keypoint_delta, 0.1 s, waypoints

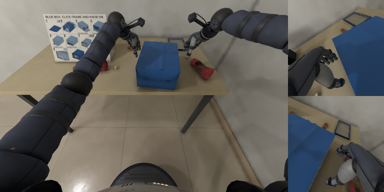R 244 309 589, -25 97 4, 16 0 99, 79, tips 14 0 124, 21 93 126, 4 94 126, -13 94 122, -28 95 107. L -40 327 634, 24 97 0, -15 4 -99, 60, tips 15 -10 124, 21 -84 125, 4 -85 125, -13 -85 122, -27 -87 109. Base. Head 0 50. Camera 459, 0 76 64, 100 0 0

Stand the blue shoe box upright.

R504531509494498503496502494t501500500i500499500m500500500r500500500l500500500 L500526515502500500500502492t500500500i500500500m500500500r500500500l500501500 B500500500 E501500
